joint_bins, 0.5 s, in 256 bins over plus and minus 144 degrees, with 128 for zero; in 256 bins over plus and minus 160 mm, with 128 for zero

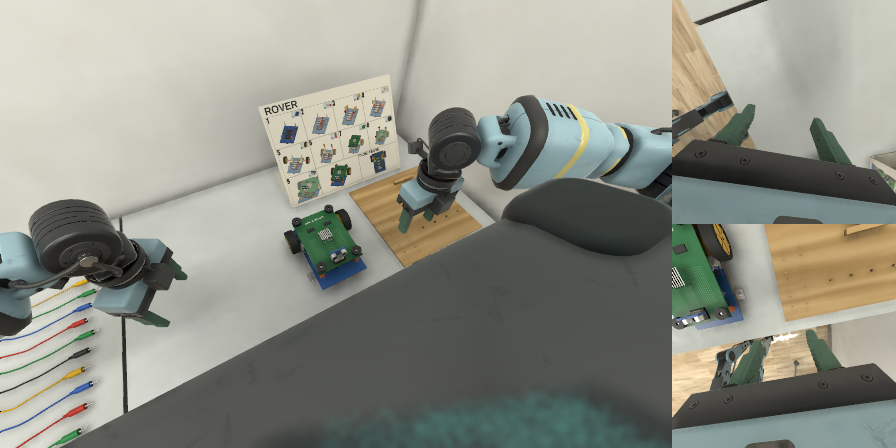R joints 76 76 -66 130 78 -88 -129, 354 -343 931, 1 0 -100, 2 -100 0, 60. L joints 102 40 -96 113 -99 82 135, 432 163 912, 1 0 -100, 88 -47 1, 78. Torso joints 463. Base. Camera 142 -34 1372, 52 -27 -81, -46 -89 0

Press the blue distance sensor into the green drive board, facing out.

done
